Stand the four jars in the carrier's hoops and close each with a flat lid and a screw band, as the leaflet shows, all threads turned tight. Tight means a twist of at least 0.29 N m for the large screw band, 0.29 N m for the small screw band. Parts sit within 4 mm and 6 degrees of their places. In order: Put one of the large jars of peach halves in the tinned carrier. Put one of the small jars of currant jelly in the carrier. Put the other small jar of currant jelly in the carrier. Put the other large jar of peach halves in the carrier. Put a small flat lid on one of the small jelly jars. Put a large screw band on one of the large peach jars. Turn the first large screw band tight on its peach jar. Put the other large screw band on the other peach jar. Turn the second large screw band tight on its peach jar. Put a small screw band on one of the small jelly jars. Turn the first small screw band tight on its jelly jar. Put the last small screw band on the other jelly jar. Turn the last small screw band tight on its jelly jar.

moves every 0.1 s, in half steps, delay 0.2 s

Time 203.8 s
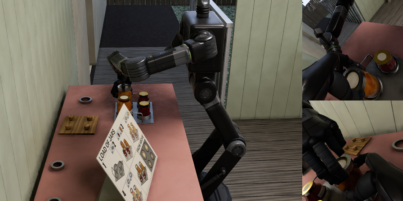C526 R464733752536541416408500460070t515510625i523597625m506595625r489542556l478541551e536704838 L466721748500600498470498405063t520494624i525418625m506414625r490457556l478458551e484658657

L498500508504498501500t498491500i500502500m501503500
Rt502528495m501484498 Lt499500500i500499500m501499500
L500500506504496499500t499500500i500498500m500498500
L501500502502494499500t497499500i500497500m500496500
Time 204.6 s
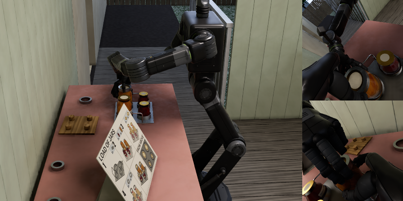C526 R464733752537541417409500460070t515510625i524596625m507594625r489542556l478541551e537704838 L465721749500600500477500403073t522501624i525415626m506411625r490457556l478458551e485658656

L504498501500432500500t494500501r500502506l500501504e506488477
L506498500500428498500t496498501l500500502
Rt502526496i499485501 L504498499500426500500t497497501l500500502
L504498499500420500500t499496500r500500502
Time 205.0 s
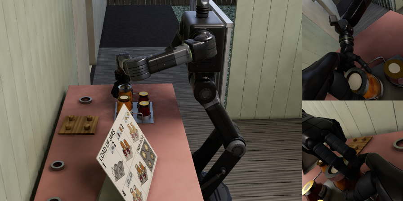C526 R464734752537541417409500459070t515510625i524596625m507594625r489542556l478541551e537704837 L465721750500600499518499402085t514505624i524405626m506405625r490460562l478460555e486655652

L502496500502414500500r500500502l500500502
Rt502528496i499483501m499484499 L502496500501406502500t502499500r500500502
L502496500500404502500t503500500r500500502l501500502
L502498500500402500500e497546569
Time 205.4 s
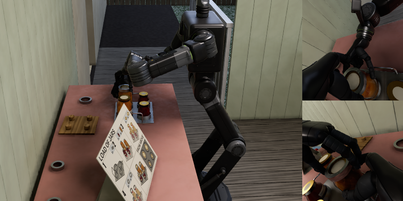C526 R464734752537541417409500459070t515510625i524596625m506594625r489542556l478541551e536704837 L465721749500600500574500433081t512501624i524405626m506405625r490460565l478460558e487664654

L500498500500402500500
L502498499498400501500l500501501
L505498497496408499500e504536590
Rt502529495 L504498499498440500500
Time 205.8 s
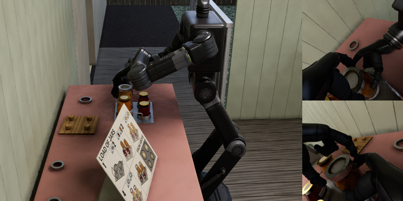C526 R464734752537541417409500459070t515510625i524596625m506594625r489542556l478541551e536704837 L465721750500600501599500488081t515501624i524405626m506405625r490460566l479460559e487671664

hold
L503500497
L503500495498500500500
L503498497
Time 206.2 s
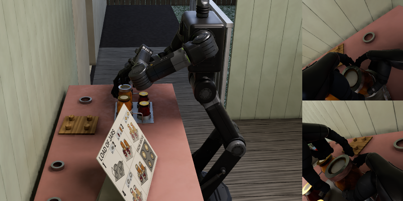C526 R464734752537541417409500459070t515510625i524596625m506594625r489542556l478541551e536704837 L465721750500600501597500523081t515501624i524405626m506405625r490460566l478461560e488677676

Lt500495500i500505500m500505500
L502498500500502500500t500489500i500510500m500511500
L502498499t500489500i500511500m500507500
L502498499500504500500t500499500i500499500m500501500
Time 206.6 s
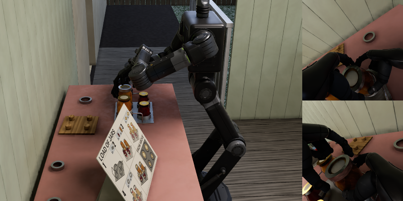C526 R464734752537541417409500459070t515510625i524596625m506594625r489542556l478541551e536704837 L465721750500600500597500523076t515498625i524408626m506406625r490460566l478461560e488677676

Lt501488500i499504500m500507499r500500498l501499498
L504498499500504500500t502471497i498513500m500516498r500500497
Lt503460492i498520499m500522497r500500497l501500497
L504498499500504500500t502463492r500500497l500500497
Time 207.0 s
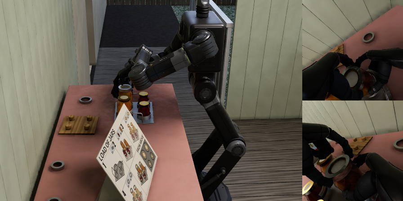C526 R464734752537541417409500459070t515510625i524596625m506594625r489542556l478541551e536704837 L465721750500600500598500521065t515490625i524412626m506408625r490460565l479461559e488676676

L504498499500508500500t502460489i499523497m500526495r500500497
Rt502527496 L503498497500518500500r500500497l500500498
Rt502528495 L503498497500534500500r500500497l501499498
L502498499500552500500t501462490i498521498m499524496l501499498e494476451
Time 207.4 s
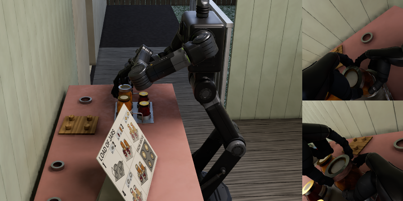C526 R464734752537541417409500459070t515510625i524596625m506594625r489542556l478541551e536704837 L465721750500600500599500516062t516488625i524414626m506409625r490460561l479460555e488676675

L502498499500570500500t501466492i498517498m499521496r500499497l500499498
L502500499502584500500t501471495i498514499m500518498l500500498
Rt502527496 L500500498502592500500t501475496i499510499m501515498l500499498e503458424
L500500498502598500500t500478498i499508500m501512499r500499499
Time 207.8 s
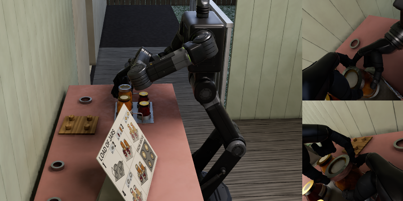C526 R464734752537541417409500459070t515510625i524596625m506595625r489542556l478541551e536704837 L465721750500600499597499476062t515491625i524416625m505411625r490460558l479459553e487672666

Rt502526496i499484501m500485499 L498500500502596500500t500479498i500506500m500510499l500499499
Rt502525497 L498500500502596500500i500505500m500509499r499499499e493440469
Ri500485501 L498500501502588500500t501467495i499508500m500511499r499499499e484426490
Rt501524497 L496500501502578500500t501458492i499512499m500515498r499498499
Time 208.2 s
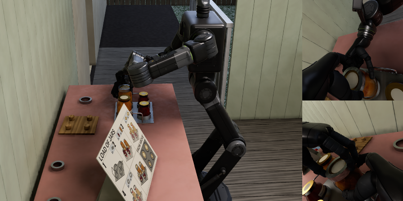C526 R464733752537541417408500460070t515510625i523596625m506595625r489542556l478541551e537704837 L466721749500600499553499415063t516494624i524418625m506414625r490459557l478458551e487659652

Rt502527496i499484501 L493500502502570500500t500457490i499513498m500516497
Rt502530495i499482501m500483498 L493502504502568500500
Rt502531494i499481501m500482498 L495502505502572500500t497460492i499512499m501515497e500540523
Rt502532494i500480501 L497502505504572499500t495465494i499510499m501513498
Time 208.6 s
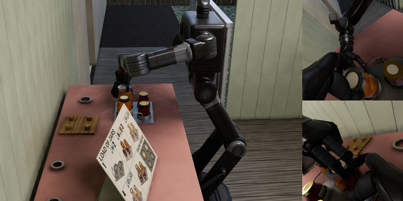C526 R464733752536541416408500460070t515510625i523597625m506595625r489542556l478541551e536704838 L466721749500600498510498401062t519493624i524418625m506414625r490457556l478458551e485651653

L498502508504550499500t493469496i499508500m500510499
Rt502531494 Lt492473497i499505500m500508499
Rt501530495i499481501 Lt497476498i498506500m499509499
Rt501528495i499482501m500483498 Lt498476498m500508499
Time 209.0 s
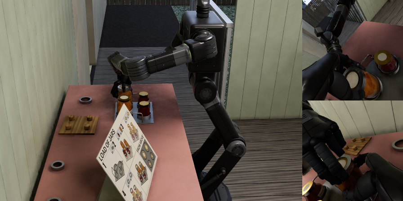C526 R464733752536541416408500460070t515510625i524597625m506594625r489542556l478541551e536704838 L466721748500600499470499405063t519494624i525418626m507415625r490457556l478458551e484657657

Rt501527496i499483501m500484499 Lt498468496i498509499m499511498
Rt501525497m500485499 L499502506504502499500t498456491i498514498m499516496
Rt501524497i500484501 L499502506504508499500t498453489i498516498m499517496
Rm500486499 L498502508502512500500m500517496
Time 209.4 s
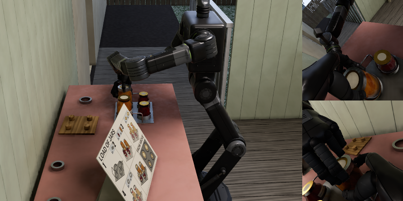C526 R464733752536541416408500460070t515510625i523597625m506594625r489542556l478541551e536704838 L466721749500600499470499405063t521495624i524419625m506416625r490457556l478458551e484657657

Rt501528496m500484499 L498500508502512500500t496453489
Rt501530495i499482502m500483499 L498500508502510500500t494454489
Rt502532494i499481501 Lt493455489
Rm500482498 Lt492456490m500516496
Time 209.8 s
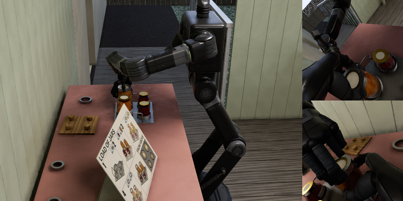C526 R464733752536541416408500460070t515510625i524596625m506594625r489542556l478541551e536704838 L466721748500600499463499407061t523494624i524419626m506416625r490457556l478458551e484658659

Rt502533494i500480501m500481498 Lt492457491i499515498m500516497
Lt491458491i499514498m500515497
Rt501532494i500481501m500482498 Lt491460492
Rt501531494 L500502508504506501500
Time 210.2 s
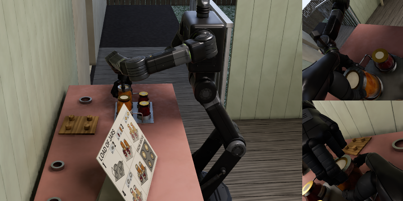C526 R464733752536541416408500460070t515510625i524596625m506594625r489542556l478541551e536704838 L465721749500600499462499408061t523494624i524419626m506416625r490457556l478458551e484658659

L500502508504510501500t491461492i499512498m500514497
Rt501527496i499482502m500484499 L500502508502512499500
Rt501526496i499483501 L500502508502512499500t491461493
Rt501525496m500485499 Li498511499
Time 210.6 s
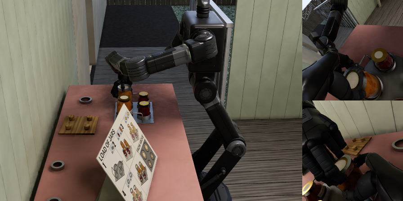C526 R464733752536541416408500460070t515510625i524597625m506594625r489542556l478541551e536704838 L466721748500600499458499409062t521494624i525419625m506416625r490457556l478458551e484658660

Rt501526496 L500502508504504501500
Ri500484501
Rt501528496i500483502m500484499 Lt493459492i498512499
Lt494456491i498513499m500515497
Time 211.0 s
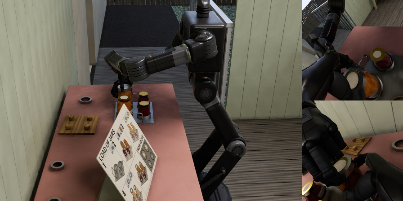C526 R463733752536541416408500460070t515510625i523597625m506594625r489542556l478541551e536704838 L466721748500600499454499411062t519495624i525419625m507416625r490457556l478458551e484659661

L498502508502504499500t494456490i498514498m500516496
Rt501530495i500481501m500483498 L498502508502508499500
Rt501531494m500482498 L500502508502510499500
Rt501532494i500480501 L500502508504512501500t494457491
L500502508504512501500
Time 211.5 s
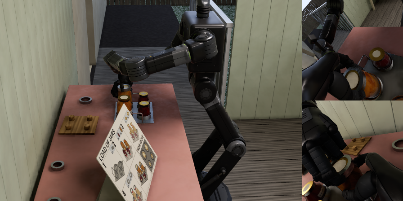C526 R463733752536541416408500460070t515510625i524597625m506594625r489542556l478541551e537704838 L466721748500600499451499413062t519494624i525419625m507416625r490457556l478458551e484659661

Rt501530495i499481501 Lt493459492i498512499m499515497
Rt501529495i499482501m500483498 L499502510502502499500
hold
Rt501527496i500483501m501484499
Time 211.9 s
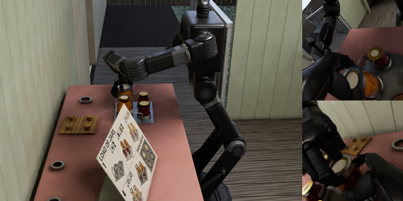C526 R463733752536541416408500460070t515510625i523596625m506594625r489542556l478541551e537704838 L466721748500600499446499416062t519495624i525419625m507416625r490457556l478458551e483660663

Rt500522497i500486501m500487499 L500502508t496468496i499510499m500512498
R509502490t500508500i500495501m500495500 L499502506t497487500i499504500m500505500
R507502487t500499500i500501500m499500500 L497500503t500501500i500499500m500499500
R505500487t500499500i500501500m500501500 L496500499
R505500487t500499500i500501500m500501500 L495498495t498500500i500498500m500498500
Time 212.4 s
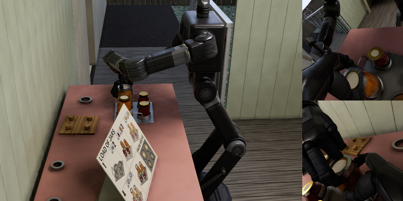C526 R464733752537541416408500460072t515509625i523598625m506596625r489542556l478541551e536704838 L465721749500600499446499416065t522497624i525419626m507415625r490457556l478458551e483660663

R502498486t500498500i500502500m500502500 L496496491t497500500i500498500m500497500
R502496486t500495499i500504500m500504500r500500501l500500501 L496494491t496502500i499494500m500495500r500501501l500500501
R499496489t501484499i500507499m501510500r500500503l500500503 Lt495506500i498488500m499490500r500502504l500502504
R498496491t501483499i500504500m501509501r500499503l500499503 Lt495505500i498487499r500501503l500501503
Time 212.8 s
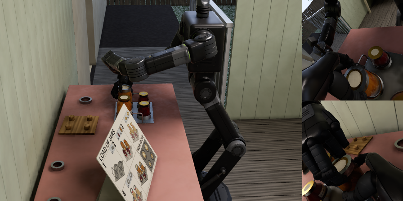C526 R464734750537541417409500459078t514506625i523600625m506598624r489542556l478541551e536705837 L464721748500600500446500416070t521499624i526415626m507413625r490457556l478458551e484660662

R500498494t500490500i500502500m500504501r500498507l501498505 L502498499500490500500t497502500i499493499m500496500r500501506l501502505e500492492
Rm500498500l501499503 L502498499500476500500t498498500i500500499l500500503e504490478
Rt500502501i500498501m500496500r500500504 L503498497500458500500i500502500m500501500r500500504l500500503
Ri500497501m500496500r500500502l500500502 L503498497500442500500r500500502l500500502
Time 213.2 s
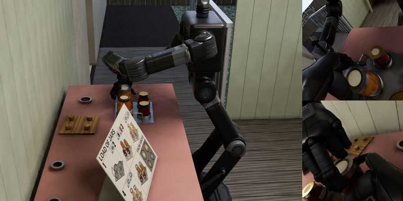C526 R463733749537541417409500459096t515490624i524606624m506607625r490541562l478540556e535705836 L464721747500600500450500413085t516504624i524402625m507404625r490459561l478460556e484659661

Ri500496501m500497500r500500502 L503498497500434500500i500501501r500500502e506472460
L502498499500430500500
Rl501500501 L502498499500430500500l501500501e502466478
L504496499502432500500r500501501e510504478
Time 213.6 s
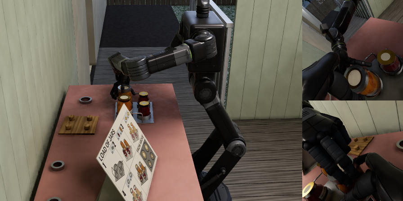C526 R464734749537541417409500459094t515492624i523602625m506602625r490540565l478540558e535705836 L464721747500600499489499401082t515502624i524404625m506405625r490459565l478460558e485656654

L504498499502432500500e520550480
Rl500499501 L504500499500426500500l500501501e525582490
L500498498500414500500
L500496500500404502500
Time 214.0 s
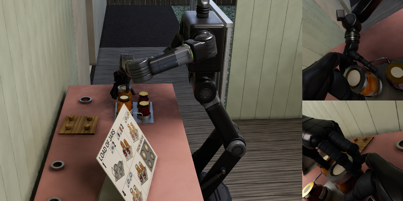C526 R463733749537541417409500459094t515492624i523601625m506601625r490540566l479540559e535705836 L465721747501600500537500407082t515502624i524405626m506405625r490460566l479460559e487656649

L500496502500400502500
L500496500500414502500
L500498500500452502500
L500498498
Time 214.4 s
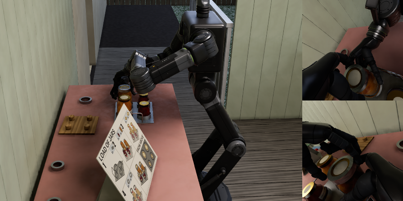C526 R464733749537541417409500459094t515492624i523601625m506601625r490540566l478539559e535705836 L464721747501600501586500449082t515502624i524405626m506405625r490460566l478461560e490670653

hold
hold
L502498499500498500500
hold
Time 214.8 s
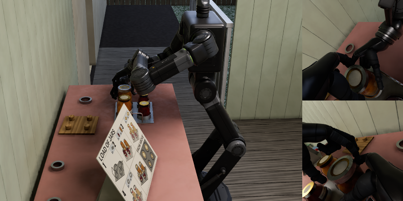C526 R463733749537541417409500459094t515492624i523601625m506601625r490540566l478539559e535705836 L464721747500600500592500461082t515502624i524405626m506405625r490460566l478461560e490674658

Rt500504500i500495500m500495500 L502498499500500500500t500494500i500503500m500504500
R500498500t500510500i500490500m500489500 L499500496500502500500t500489500i500509500m500510500
Rt500511500i500489500m500488500 Lt500487500i500510500m500512500
Rt500510500i500489500m500488500 L499500498500502500500t500494500i500510500m500506500
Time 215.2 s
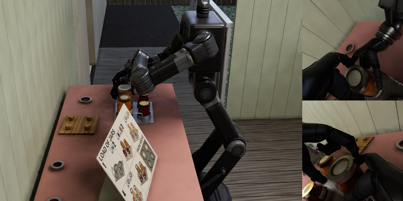C526 R464734749537541417409500459088t515495625i523598626m506598625r490540566l478539559e535705836 L464721747500600500592500462077t515499624i524407626m506407625r490460566l478461560e490674658

Rt500502500i500499500m500498500 L500500498500504500500t500494501i500499500m500501500
Rt501520501i500492501m500491500r500500498l501501498 Lt501476498i499507500m500509498r500499498l501499498
R502498499t502537497i499484501m500483498r500500497 L503498497500502500500t502459493i499515499m500516496r500500497
Rt502544494i499479500m500479497l501501497 L500498498500502500500t503454490i498520499m499520496l501499497
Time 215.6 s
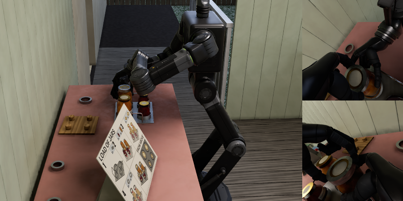C526 R463734749537541417409500459076t515501624i524592625m506592625r490540566l478539559e535705836 L464721747500600500591500460068t516496624i524412626m506413626r490460566l478461560e490674657

Ri498478499m500478496r500500497 Lt503454489i498522498m499522495r500500497
Rt502543492i498477498m500477496r500500497l501500498 L500498500500502500500m500523495r500500497l501500498
Rl500500498 L500498500500504502500r500500497l500500498
R502498499t503543492i499478499r500500497l500500498 Lt503457490m500521496r500500497l500500498
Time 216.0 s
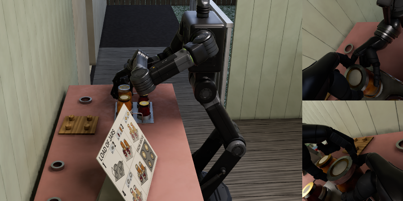C526 R463734749537541417409500459072t515504625i523591626m506591625r490540562l479540556e535705836 L464721747500600500591500459065t515493625i523412626m506413625r490460562l479460557e490673657

L500498498500504500500t502459491i499520498m500520496l500500498
Rr500501497l500501498 L500498498500510500500t502462492i499518499m500519497r500499497l500499498
L500498500502518500500t502464493i499517499m500518497l500499498
L500500498502530500500t501465494m500517497r500499498l500499498
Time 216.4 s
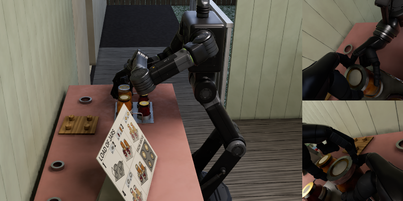C526 R463734749537541417409500459072t515504625i524591626m506591625r490541559l478540553e535705836 L464721747500600500589500455065t515493625i524413626m506413625r490460559l479460554e490673656

Rr500501498l500501498 L500500498500540500500t501465494i499516499m500516497r500499498l500499498
L502502499500550500500t501466494
L502502499500548500500
L502502499502530500500i498515499r500498500
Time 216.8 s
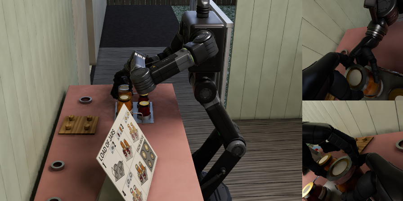C526 R463734749537541417409500459072t515504625i524591626m506591625r490542557l478541552e535705836 L464721747500600500577500437065t515493625i524413626m506413625r490459556l478458551e490671653

hold
hold
Rr500501500 L502502499500524500500
L502502499498546500500e490464491
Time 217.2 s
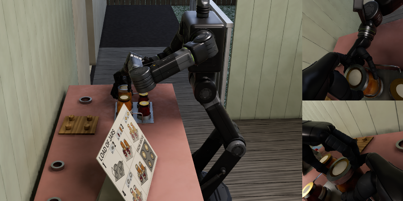C526 R463734749537541417409500459072t515504625i524591626m506591625r490542556l478542551e535705836 L464721747500600500565500424065t515493624i523412626m506413625r490457556l478458551e490668650

L502502499500558500500
L502502499500556500500
L502500499502536500500
hold
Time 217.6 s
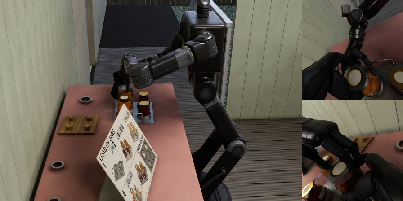C526 R463734749537541417409500459072t515504625i524591626m506591625r490543556l478542551e535705836 L464722747500600500539500408065t515493624i523412625m506413625r490457556l478458551e489662649

hold
hold
L502502499498524500500
L502502499498548500500
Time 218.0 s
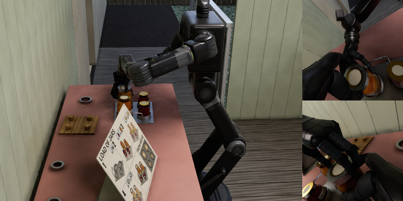C526 R463734749537541417409500459072t515504625i524591626m506591625r490543556l478542551e535705836 L464722747500600500528500404065t515493624i523412625m506413625r490457556l478458551e488660649

L502502499500558500500
L502500499502556500500
L502500499500536498500
L502500499500516498500t500466494i499517499m500517497
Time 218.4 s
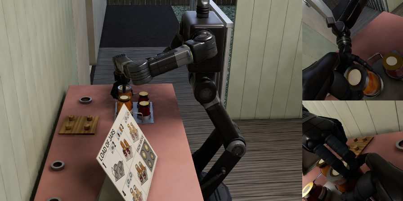C526 R463734749537541417409500459072t516504625i524591626m506591625r490543556l478542551e535705836 L463722747499600500494500400065t515493624i523412625m506413625r490457556l478458551e487660652

hold
hold
L503500497500524502500
L503500497500546500500
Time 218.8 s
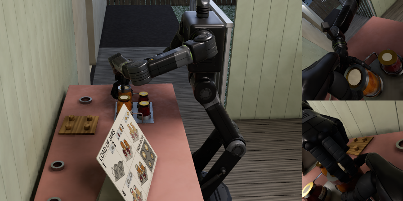C526 R463734749537541417409500459072t515504625i524591626m506591625r490543556l478542551e535705836 L464722747500600500487500401065t515493624i524412625m506413625r490457556l478458551e487661653

L502500499500558500500
L502500499500556500500
L504500499500538500500
hold
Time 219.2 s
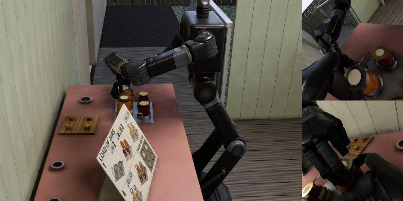C526 R463734749537541417409500459072t516504625i524591626m506591625r490543556l478542551e535705836 L463722747500600500458500409065t517493624i523412625m505413625r490457556l478458551e486662658

Lt494466493
Lt492466493
hold
Rt500522499i499489500m500489499 L505500497t495483499i501509500m501508499
Rt499500500i500500501m500499500 Lt501500500i500501500m500501500
